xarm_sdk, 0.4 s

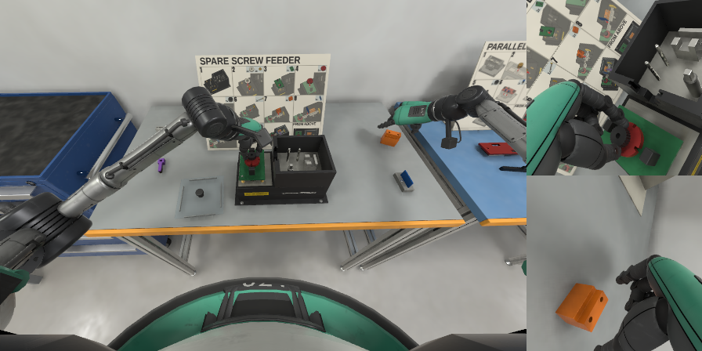R 624 -478 970, 47 -32 -82, 40 91 -12, 63, tips 15 -7 124, 15 100 126, 6 43 74, -10 40 66, -21 39 59. L 442 32 1032, 2 0 -100, -87 48 -2, 2, tips 4 -34 125, 27 -59 126, 6 -44 73, -10 -42 64, -21 -40 58. Base. Head 0 52. Camera 86 -1 1414, 60 0 -80, 0 -100 0
right.set_servo_cartesian([623.8, -478.0, 969.6, -171.8, 33.7, 160.8])
right.set_gripper_position(562)
right.move_thumb(15.2, -6.8, 124.3)
right.move_index(15.1, 99.9, 125.6)
right.move_middle(6.1, 43.4, 74.3)
right.move_ring(-9.9, 40.4, 65.8)
right.move_little(-21.0, 39.2, 59.3)
left.set_servo_cartesian([442.2, 31.5, 1031.6, -179.1, 0.5, -119.0])
left.set_gripper_position(19)
left.move_thumb(4.1, -34.3, 124.6)
left.move_index(26.7, -59.0, 126.2)
left.move_middle(6.2, -43.7, 72.6)
left.move_ring(-9.9, -41.6, 64.5)
left.move_little(-21.5, -40.3, 58.2)
base.move(0.0, 0.0, 0.0)
head.move(-0.1, 52.0)

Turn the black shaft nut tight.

right.set_servo_cartesian([623.9, -477.6, 969.7, -171.7, 33.7, 160.8])
right.move_thumb(15.4, -6.9, 124.2)
right.move_index(15.1, 99.3, 125.6)
right.move_middle(6.1, 43.3, 74.3)
right.move_ring(-10.0, 40.3, 65.4)
right.move_little(-21.4, 39.1, 58.8)
left.set_servo_cartesian([442.5, 32.4, 1031.0, -179.2, 0.6, -119.0])
left.set_gripper_position(52)
left.move_thumb(-0.4, -30.4, 124.5)
left.move_index(30.2, -62.3, 125.7)
left.move_middle(6.2, -43.7, 72.2)
left.move_ring(-9.9, -41.6, 63.8)
left.move_little(-21.2, -40.3, 57.8)
base.move(0.0, 0.1, 0.0)
